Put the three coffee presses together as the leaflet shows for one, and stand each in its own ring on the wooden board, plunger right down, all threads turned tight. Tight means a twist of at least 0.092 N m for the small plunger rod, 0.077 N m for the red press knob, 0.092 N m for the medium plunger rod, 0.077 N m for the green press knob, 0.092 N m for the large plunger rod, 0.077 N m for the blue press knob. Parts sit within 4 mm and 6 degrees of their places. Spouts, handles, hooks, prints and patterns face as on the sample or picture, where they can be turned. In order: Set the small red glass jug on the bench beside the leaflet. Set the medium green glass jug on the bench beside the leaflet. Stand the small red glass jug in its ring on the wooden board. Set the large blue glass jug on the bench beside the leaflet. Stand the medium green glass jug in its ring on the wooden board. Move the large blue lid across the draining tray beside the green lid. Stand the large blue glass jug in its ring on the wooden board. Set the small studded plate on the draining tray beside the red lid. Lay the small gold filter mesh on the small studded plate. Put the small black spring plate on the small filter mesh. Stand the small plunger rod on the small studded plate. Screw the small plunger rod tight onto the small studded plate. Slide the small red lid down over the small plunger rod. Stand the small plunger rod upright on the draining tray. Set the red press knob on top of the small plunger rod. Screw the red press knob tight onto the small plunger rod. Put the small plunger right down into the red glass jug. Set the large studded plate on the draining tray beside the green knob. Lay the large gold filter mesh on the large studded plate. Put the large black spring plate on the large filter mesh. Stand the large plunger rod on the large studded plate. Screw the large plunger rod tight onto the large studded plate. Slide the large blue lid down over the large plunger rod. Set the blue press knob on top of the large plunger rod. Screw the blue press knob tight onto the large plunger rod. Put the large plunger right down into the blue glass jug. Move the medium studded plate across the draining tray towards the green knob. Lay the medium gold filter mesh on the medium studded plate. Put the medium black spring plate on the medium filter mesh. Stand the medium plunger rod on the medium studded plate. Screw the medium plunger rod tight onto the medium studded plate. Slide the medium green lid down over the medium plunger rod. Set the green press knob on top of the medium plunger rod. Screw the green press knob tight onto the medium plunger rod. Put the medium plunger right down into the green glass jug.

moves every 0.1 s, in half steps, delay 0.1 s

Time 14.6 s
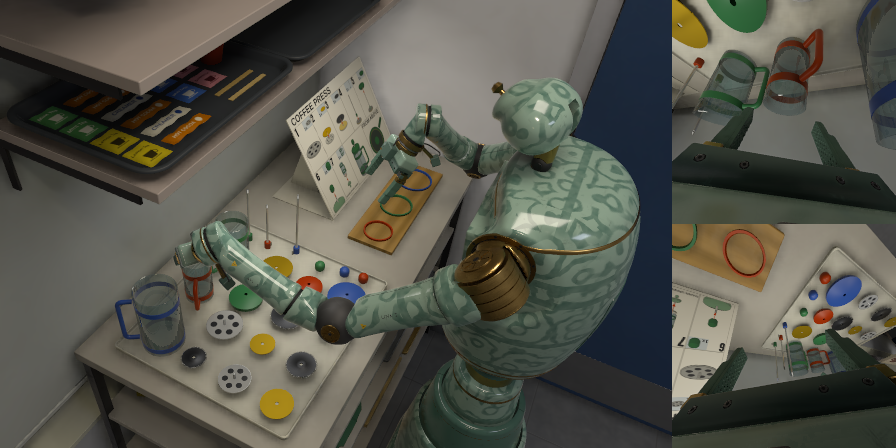C543 R537746548452587488524500403110e609746585 L433762494467574558413500451082e515740434

L492528516
L492528516
L494526515
L494524512
L496520508
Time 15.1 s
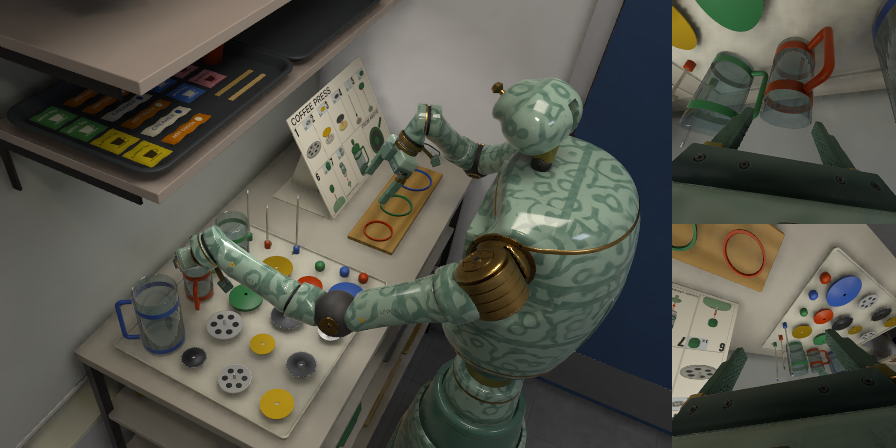C543 R537746548452587488524500403110e609746585 L431769499467574558413500451082e514739437

L498512504
L498504501
L500500500
hold
L500498500500500500481
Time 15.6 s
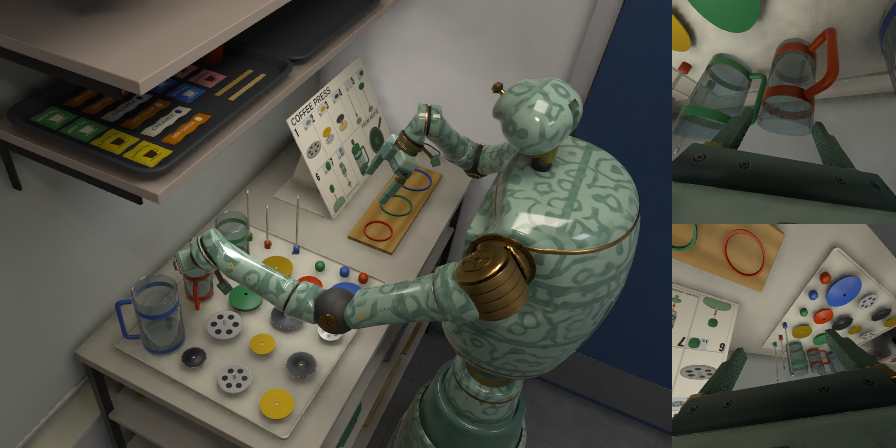C543 R537746548452587488524500403110e609746585 L430772500467574558413500451082e514738438

hold
hold
L502498499
L502498499501500502493
L502498499501500502504
hold
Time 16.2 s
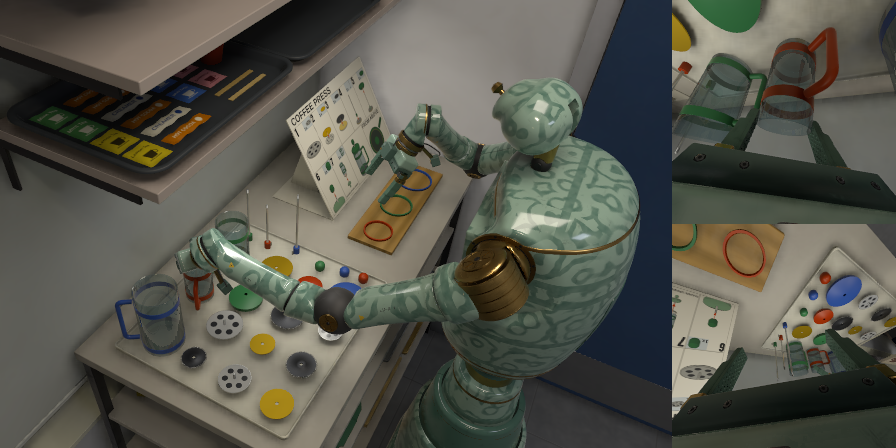C543 R537746548452587488524500403110e609746585 L430772500467574559413500451068e514738438

hold
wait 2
L500490500
L502478499
L506460498
L516450498
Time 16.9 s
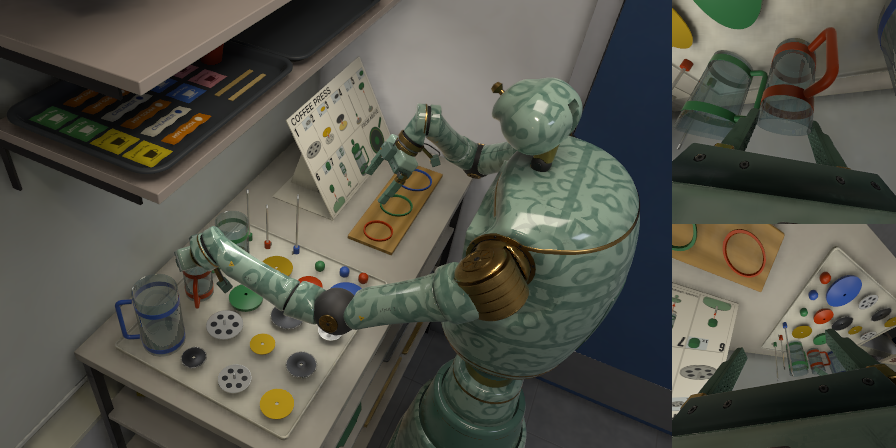C543 R537746548452587488524500403110e609746585 L431769500467574559413500451068e514738438

L540448496
L566454494
L589460491
L604466490e549558484
L612468491
